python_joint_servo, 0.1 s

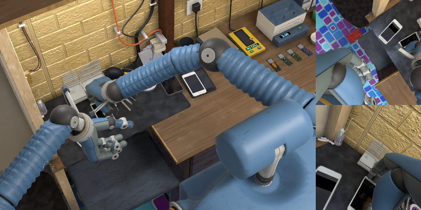R joints 97 -14 40 59 -103 -40 90, 810 144 32, 2 -3 -100, 100 7 2, 123, tips 27 -1 197, 37 149 199, 7 147 200, -22 148 194. L joints 95 67 88 126 106 70 -34, 500 180 290, -1 -88 -47, 0 -47 88, 58, tips 26 -33 198, 42 -117 200, 11 -116 200, -18 -64 107. Torso joints 282. Camera -304 470 1626, 51 -28 -81, -50 -87 -2
right.servo_j([1.690, -0.252, 0.690, 1.036, -1.791, -0.698, 1.568])
right.gripper.move(0.123)
right.move_thumb(0.027, -0.001, 0.197)
right.move_index(0.037, 0.149, 0.199)
right.move_middle(0.007, 0.147, 0.200)
right.move_ring(-0.022, 0.148, 0.194)
left.servo_j([1.656, 1.176, 1.539, 2.202, 1.859, 1.221, -0.598])
left.gripper.move(0.058)
left.move_thumb(0.026, -0.033, 0.198)
left.move_index(0.042, -0.117, 0.200)
left.move_middle(0.011, -0.116, 0.200)
left.move_ring(-0.018, -0.064, 0.107)
torso.move(0.282)

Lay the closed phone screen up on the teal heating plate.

right.servo_j([1.686, -0.245, 0.694, 1.035, -1.784, -0.691, 1.565])
right.gripper.move(0.121)
right.move_thumb(0.027, 0.000, 0.198)
right.move_index(0.037, 0.148, 0.199)
left.move_index(0.042, -0.118, 0.200)
left.move_middle(0.011, -0.117, 0.199)
left.move_ring(-0.018, -0.064, 0.106)
